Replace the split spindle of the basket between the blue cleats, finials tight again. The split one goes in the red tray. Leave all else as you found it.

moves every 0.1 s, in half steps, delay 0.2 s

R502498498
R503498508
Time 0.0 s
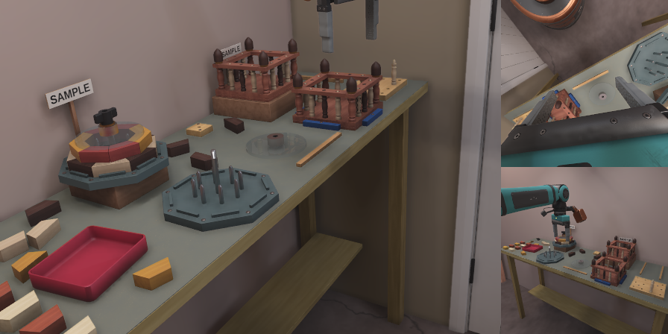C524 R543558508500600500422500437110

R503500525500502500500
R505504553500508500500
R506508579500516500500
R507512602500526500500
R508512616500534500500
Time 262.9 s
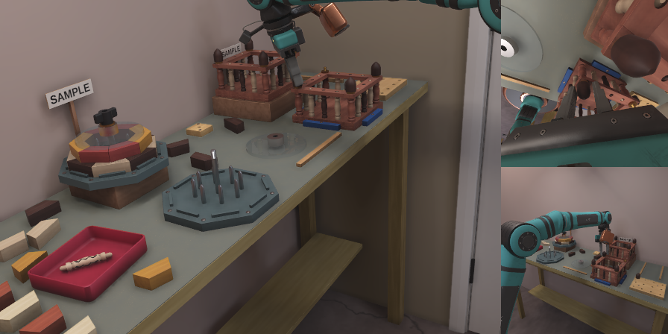C524 R521592574524597506477500597030

R502498500500362500500
R502496500502366500500
R500498500502368500500
R502496500502372502500
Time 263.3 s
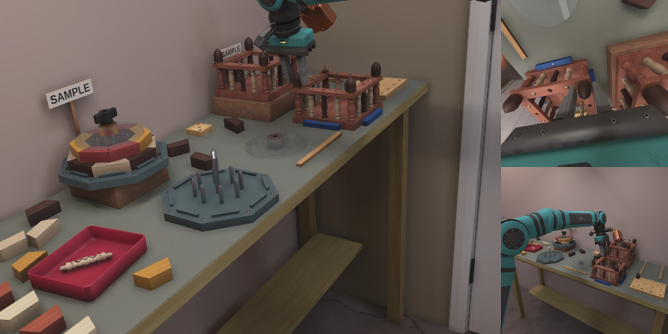C524 R521592574512597521412501548030

R500496500500376502500
R502496500500380502500
R500496498500380502500
R502498498500382502500
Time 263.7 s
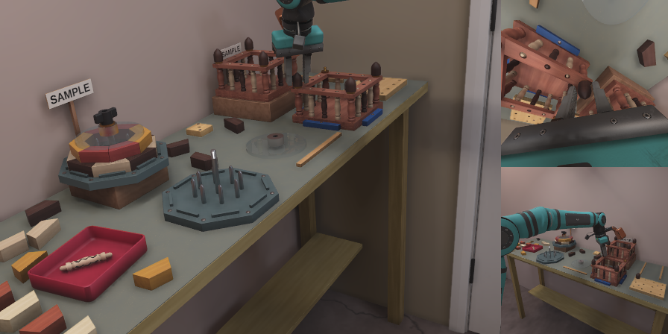C524 R521592574494597523404500473030

R500498498500382502500
R500498500500382502500
R500496498500382502500
R502498498500380500500
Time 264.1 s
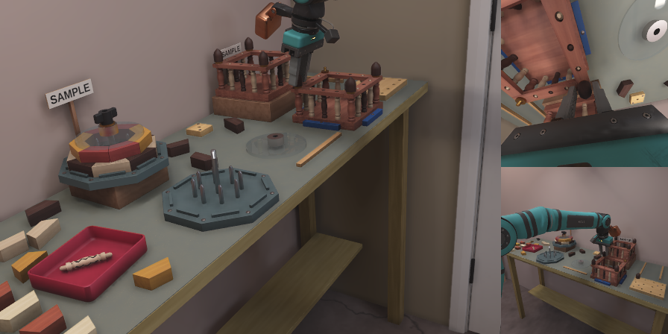C524 R521592574480597513445500416030

R502498496500376500500
R500498496500372500500
R502498498500368500500
R502498498498366500500
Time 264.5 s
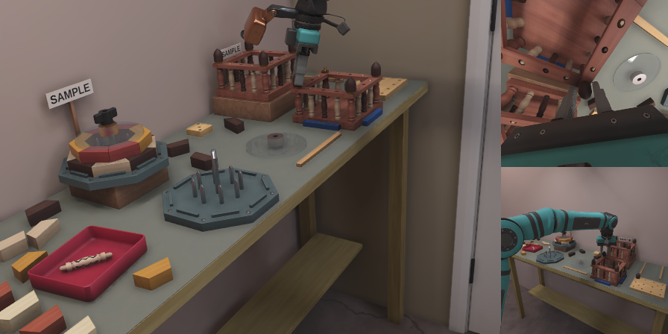C524 R521592574477597497516501401030

R502496498498362500500
R502498496498360500500
R502498496498360498500
R502498496498374498500
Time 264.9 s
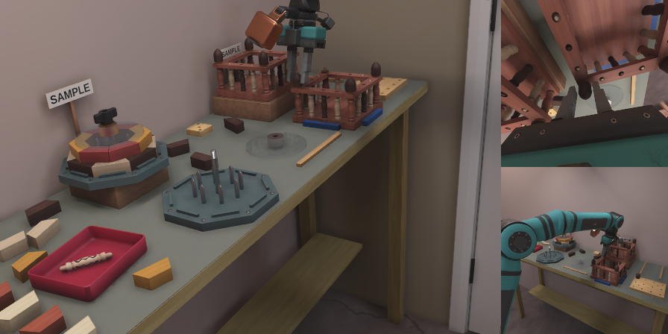C524 R521591574486597481583501444030

R502496498498416498500
R502496498
hold
hold
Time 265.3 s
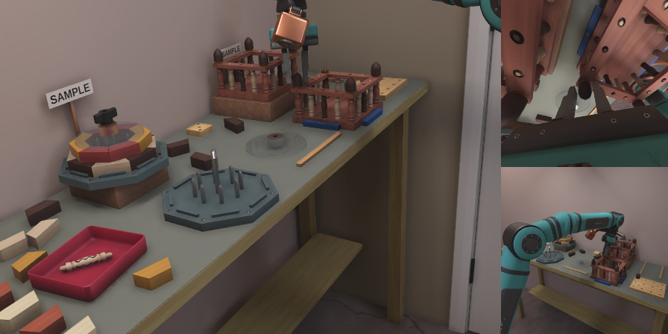C524 R521592573502597476600500508030

R500498498502550500470
R500498500502598500500
R500496498502636500500
R500496500500642500500
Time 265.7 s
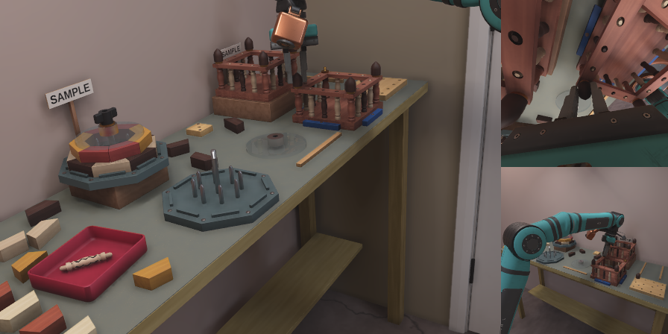C524 R521592573501597476600500504023

R500496500500640502500
R500496500500636502500
R500496500500634502500
R500496500500632502500
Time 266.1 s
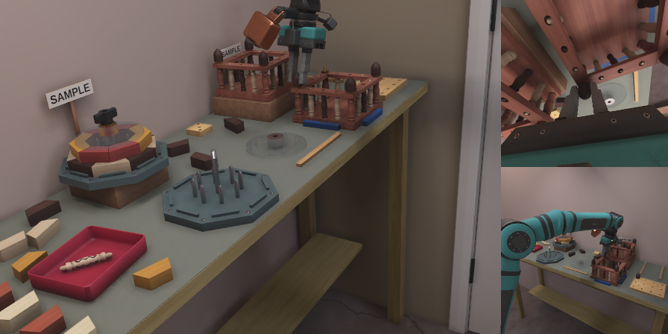C524 R521592573482597485563500423022

R500496500502628500500
R500496502502624500500
R502496502502620500500
R502496500502620502500
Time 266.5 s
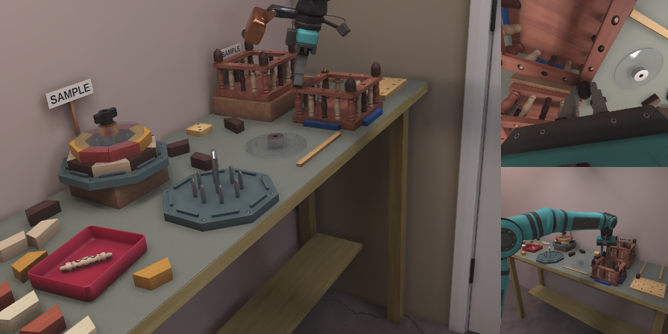C524 R520592573477597502490500401022

R502496500502620502500
R502496500500620500500
R502496498500618500500
R502496498500620500500
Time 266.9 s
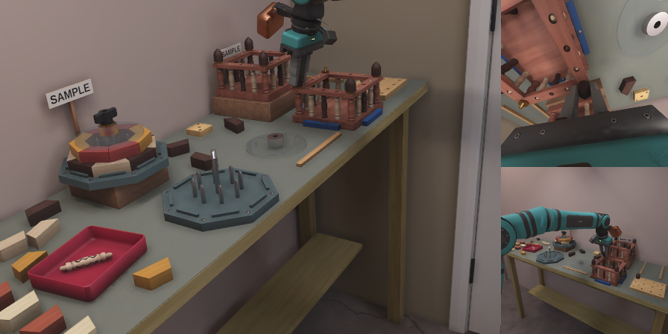C524 R521592574484597518426500432022

R502496498500622500500
R502496498500628500500
R502498496500630500500
R502498496500632500500
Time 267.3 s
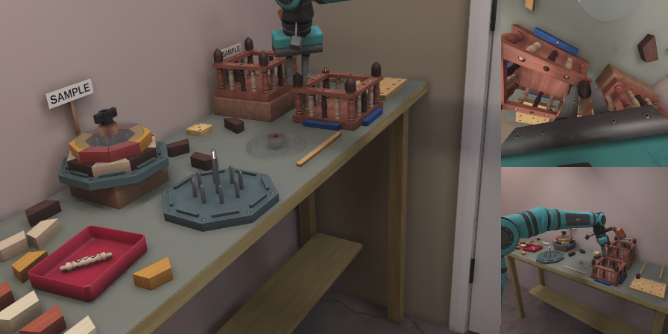C524 R521592574499597524400500497023

R502498498500614500500
R502498500498574500500
hold
hold
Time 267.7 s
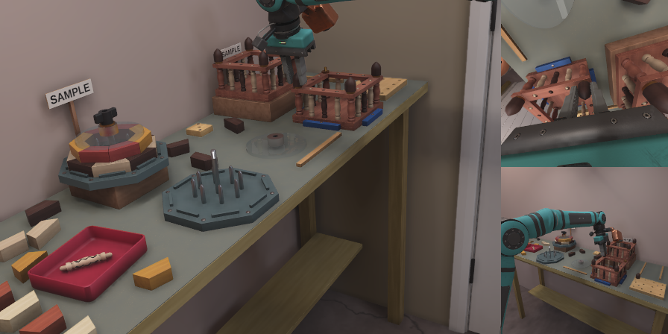C524 R521592574516597519424500565023

hold
R502500498500548500500
R502502498500596502500
R502504498500634500500
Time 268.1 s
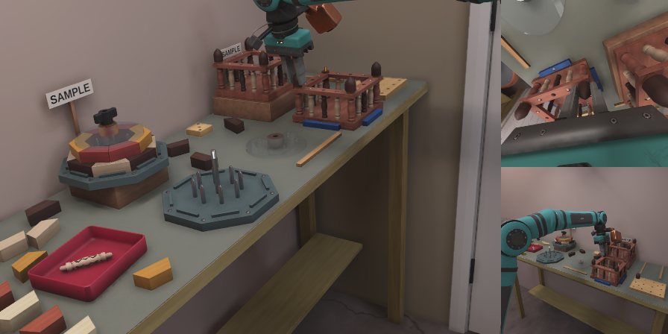C524 R521592574517597517430500571023

R502502498500640500500
R502502498500602500500
R502502498500556500500
hold
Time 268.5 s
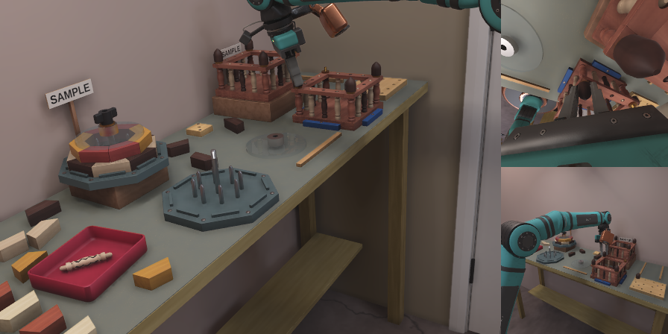C524 R521592574524597501496499600024

hold
R502500498
R502500498500500500515
hold
hold
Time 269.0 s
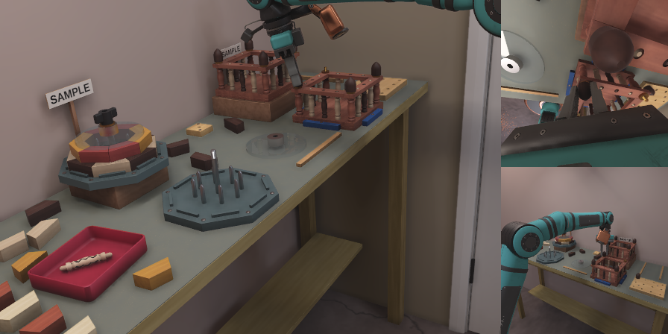C524 R521592574524597498511499599023

hold
R502494498
R502484498
R504468500
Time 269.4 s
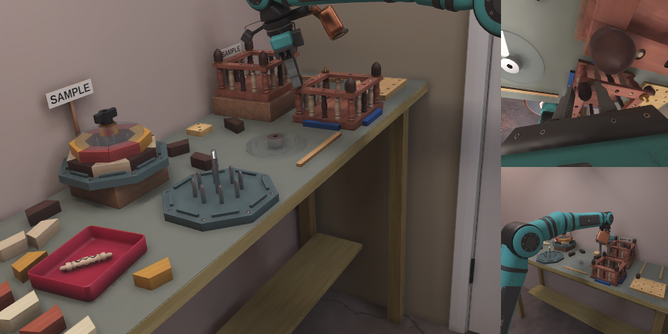C524 R521592573524597498511499599038

R507450505
R515438512500494502500
R532448532500470500500
R552468555500442500500
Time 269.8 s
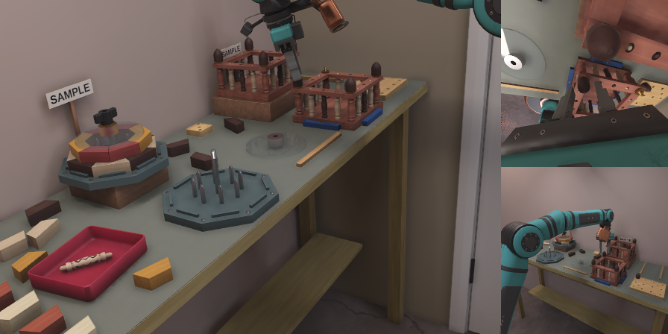C524 R521587574524597498511499599038

R567488573500412500500
R573498580500392500500
R574500582500380500500
R570502581502378500500
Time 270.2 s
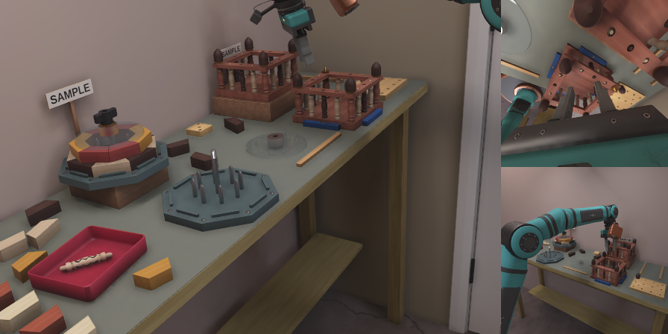C524 R530582584523597506474500597038

R569502579502378500500
R565502575504382500500
R563500572504384500500
R560502568502386500500
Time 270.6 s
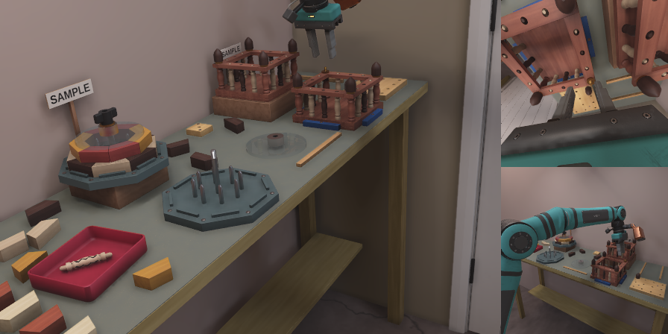C524 R542583598513597519416501555038

R560508568502388500500
R557520562502390500500
R551534557502390502500
R539556541502392502500
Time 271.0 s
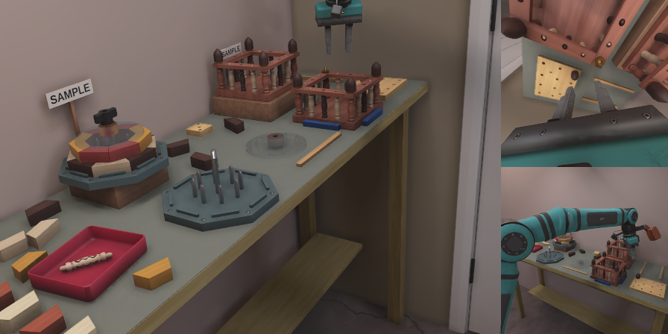C524 R552584610498597523401500489038

R527576528502400500500
R515576512502428500500
R506560503502458500500
R500534498
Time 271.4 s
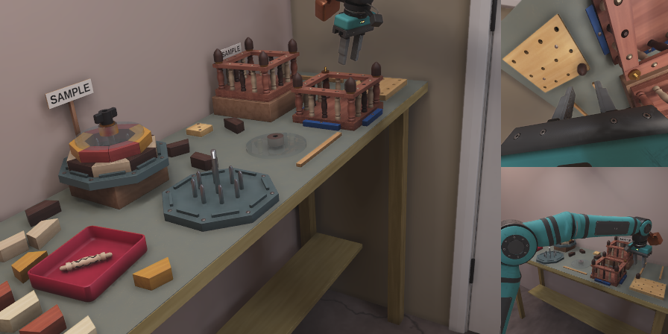C524 R558592617485597519422500437038

hold
R498502498
hold
hold
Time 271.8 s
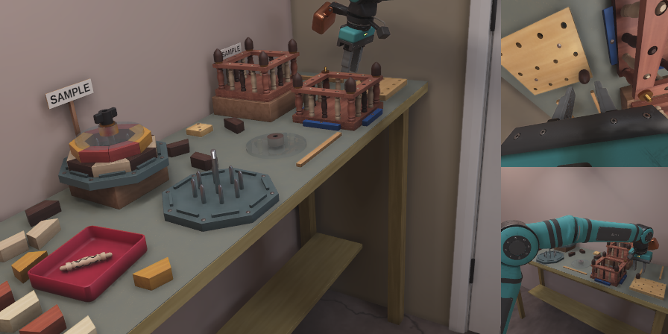C524 R559601618482597516435500424038

R500508498
R499520496
R499534496
R498542498
R500542498
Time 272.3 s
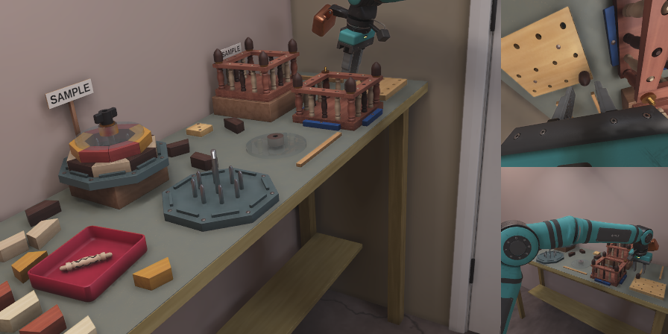C524 R559603618482597516435500424038

R500532498
R500518496
hold
R500498498
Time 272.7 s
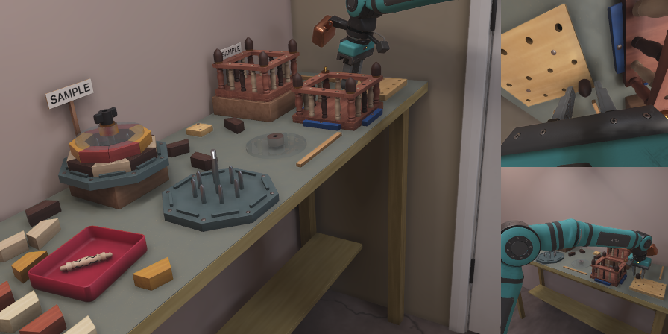C524 R559610618482597516435500424038

hold
hold
R500498498500500500462
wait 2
R500496498
hold
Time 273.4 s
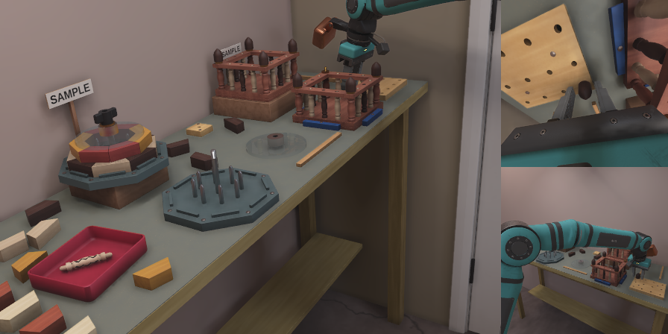C524 R559611618482597516435500424038

hold
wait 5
R500480498
R500458498500496500500
R499430496500484500500
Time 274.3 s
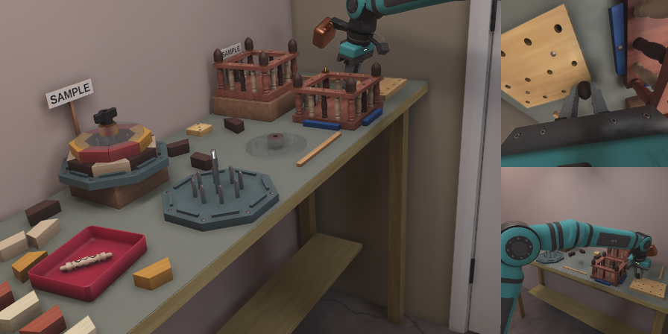C524 R559611618482597516435500424023

R499412494500466500500
R497410494500436500500
R497418494500406500500
R493428489498384500500
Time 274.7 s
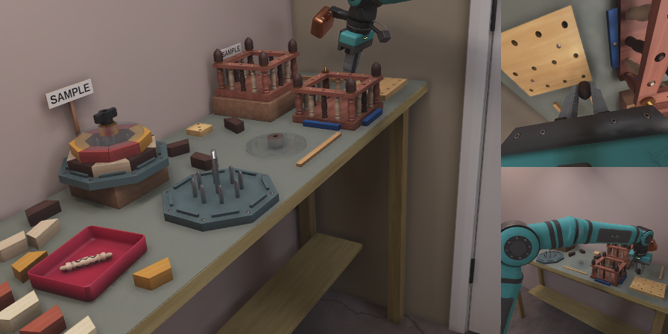C524 R558601617481597515442500419023

R490432485498374500500
R483436476498372500500
R474446468498370500500
R463458461498370500500
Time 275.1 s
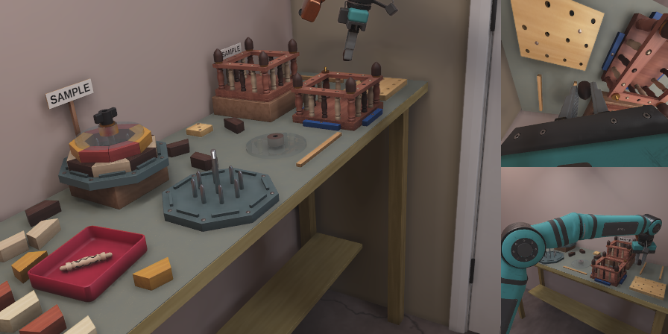C524 R557588616476597501500501400023

R455472458498370500500
R449484453498372500500
R449492453498376498500
R451494456498400498500
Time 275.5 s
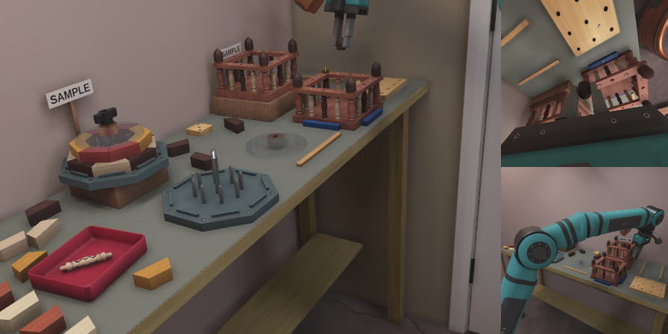C524 R552580611483597484571501430023

R456496464498430498500
R471496476500464500500
R486498486500484500500
hold
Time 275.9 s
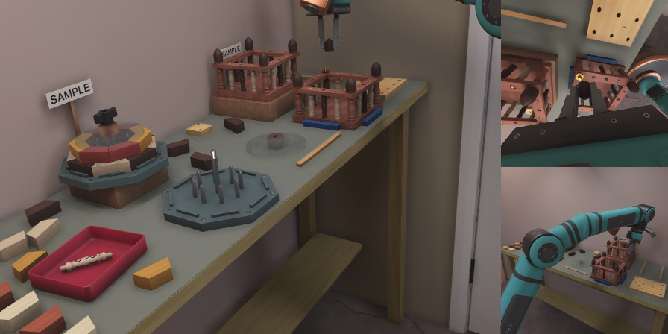C524 R544579604497597476599500486022

hold
hold
hold
R500510498
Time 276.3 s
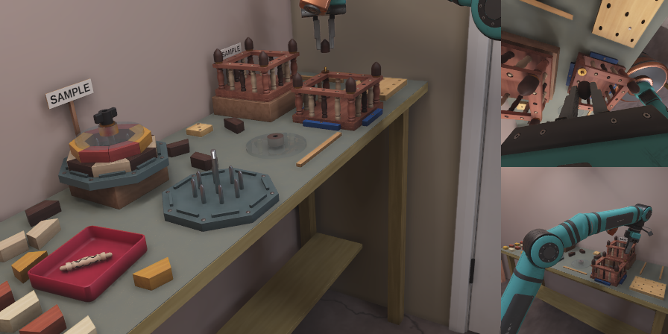C524 R542579602498597476600500493022

R498524498
R498540498
R498544498
R500540498
R500528498
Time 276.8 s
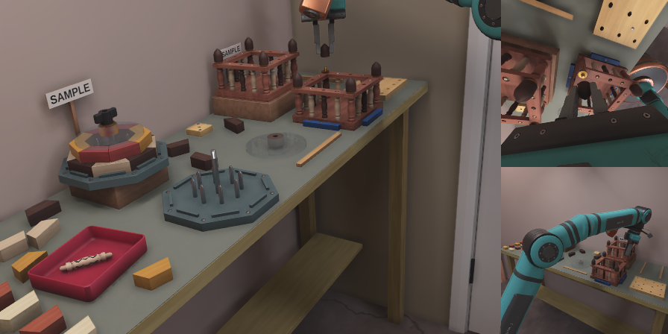C524 R541583602498597476600500493022

R500520498
R500514498
R500508498
hold
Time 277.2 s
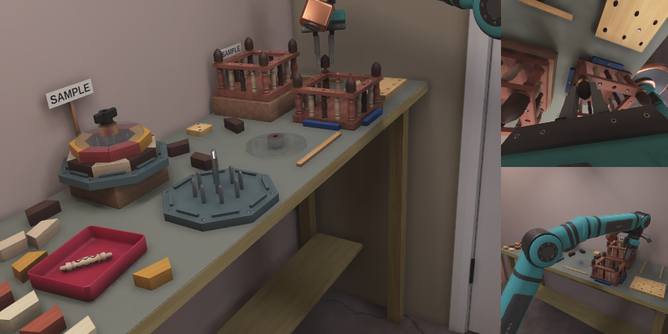C524 R541590602498597476600500493022

hold
hold
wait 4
R500496496500548500500
R500496496500596500500
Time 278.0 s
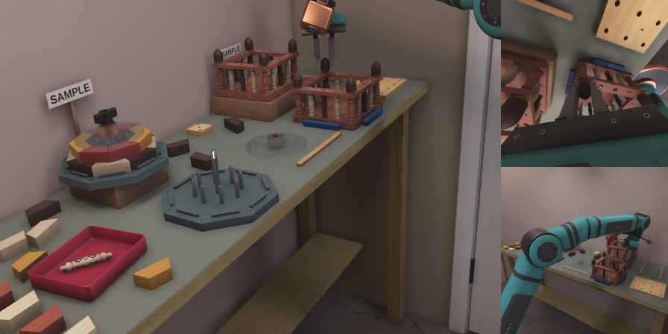C524 R541591602498597476600500493022

R500496496500632500500
R500496498500638500500
R498496498500638502500
R498496498500638502500
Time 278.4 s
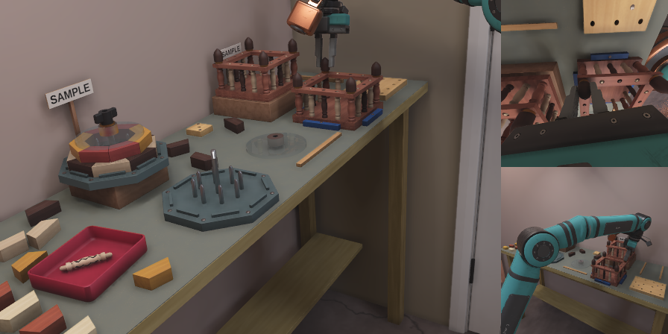C524 R541591602491597478592500460022

R500496498500636502500
R500496498500632500500
R500496498500628500500
R500496498500624500500
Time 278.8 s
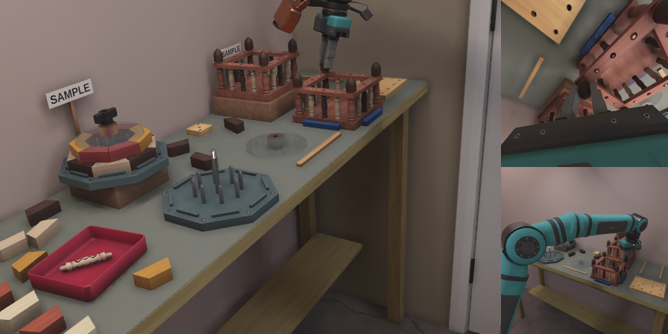C524 R541591602477597494522500403022

R500496498502622500500
R500496498502620500500
R500496498502618500500
R500496498500618500500
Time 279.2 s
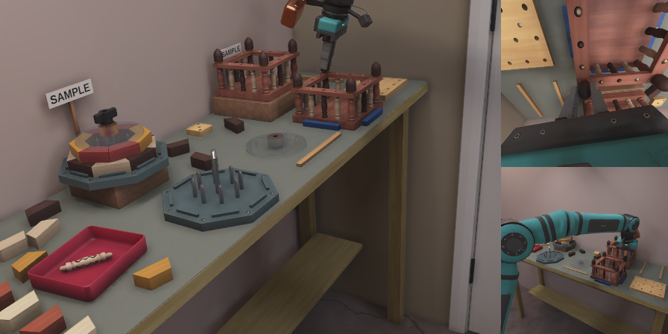C524 R541591602479597512449500414022

R500496498500618500500
R500496498500620500500
R500496498500622500500
R502496498500626500500
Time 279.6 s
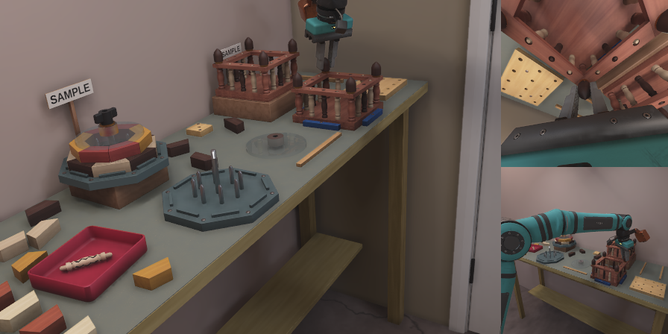C524 R541591603492597522405500468022

R502496496500628498500
R500496496500632498500
R502496498500634498500
R502496496500636498500
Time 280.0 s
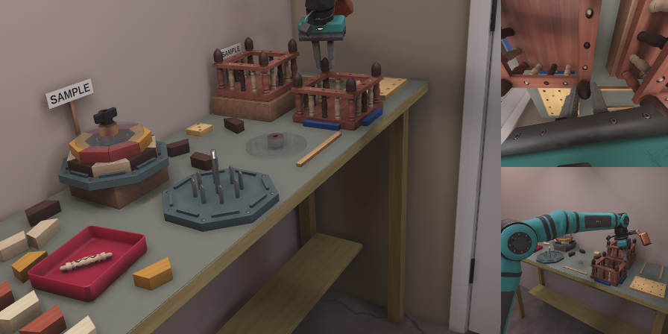C524 R541591602509597522409500542022

R502496496500638500500
R500496496500640500500
R500496496500630500500
R500496498500588498500
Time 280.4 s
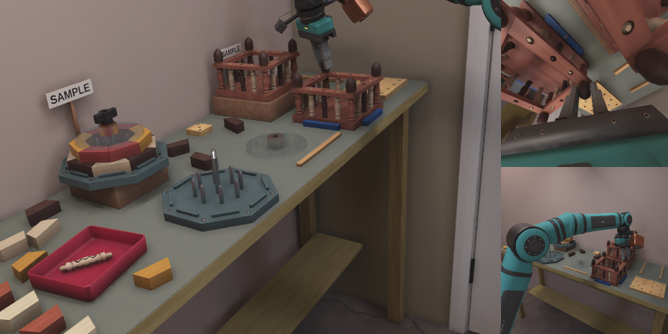C524 R542591602523597508468500595022

R500496498500544498500
R500496498500512500500
hold
hold
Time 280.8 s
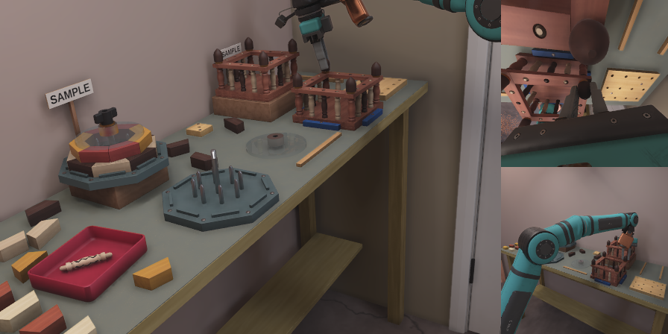C524 R541591602523597493527500596022

R500496498500452500510
R500496498500406500508
R500496498500368500500
R502496500500360500500
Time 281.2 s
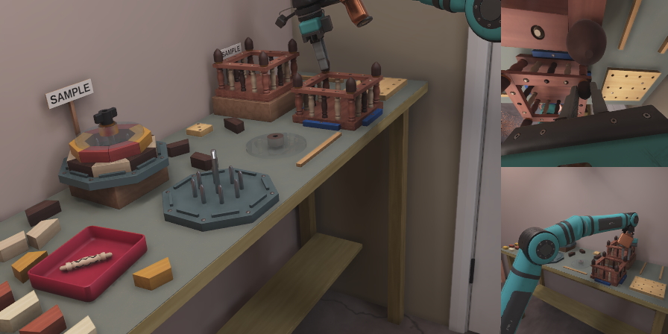C524 R541591602524597494523500597023

R502498500502360500500
R500496500502362500500
R500496500502366500500
R500498500502368500500
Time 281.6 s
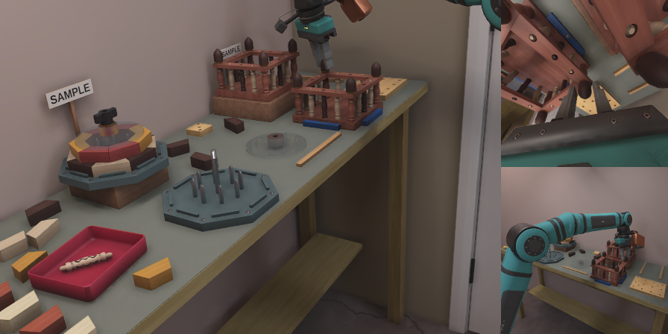C524 R541591602520597512446501584030

R500498500502372502500
R500498500502374502500
R500496498502378502500
R500498500502380502500
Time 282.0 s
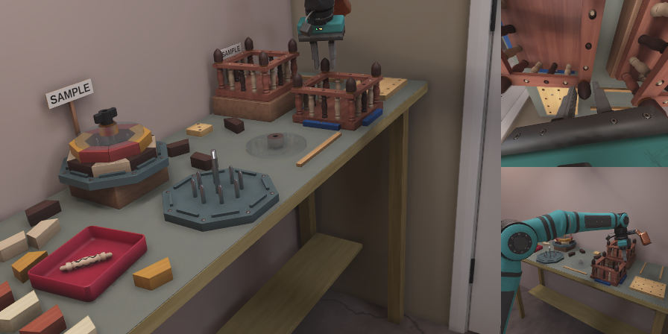C524 R541591602505597523402501520030

R500498498500382502500
R502498500500382502500
R500498498500382502500
R500496498502382502500
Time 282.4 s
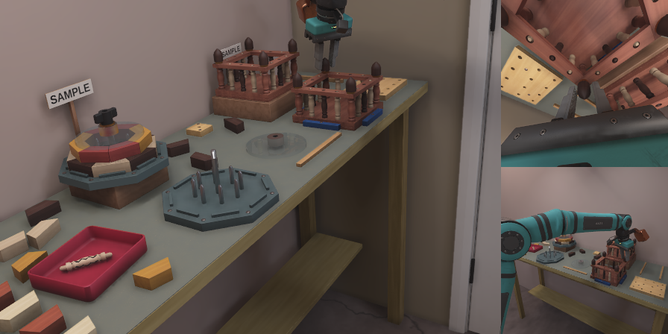C524 R541591602488597521414500449030

R500496496500380500500
R500498496500376500500
R500498496500372500500
R500498498500368502500
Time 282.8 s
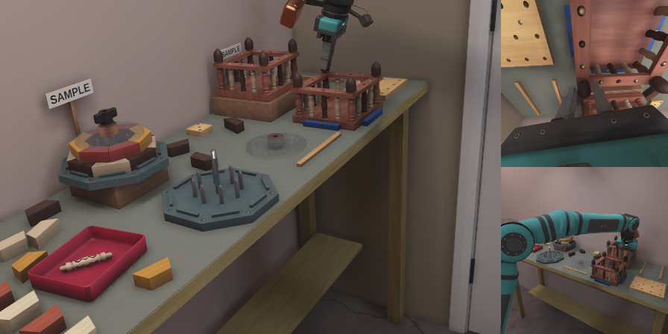C524 R541591602477597508469500405030

R500498498498366500500
R502498496498364500500
R502498496498362498500
R502498496498360500500
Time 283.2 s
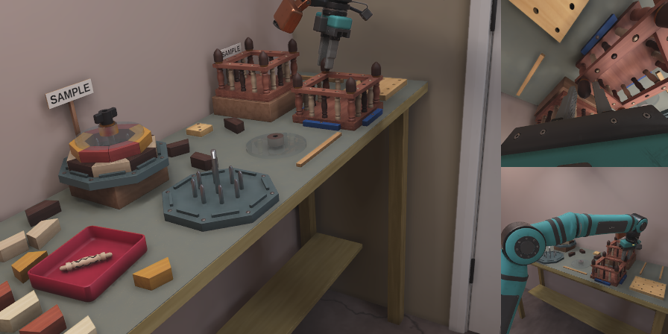C524 R541591602478597490545501411030

R502496496498370498500
R500498498498410498500
hold
hold
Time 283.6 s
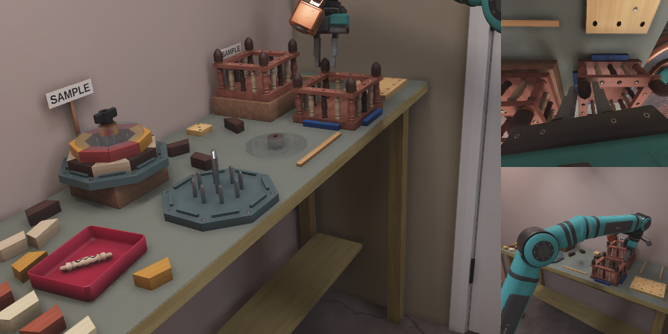C524 R541591602493597477596501473030

hold
hold
hold
R500498496500508500470
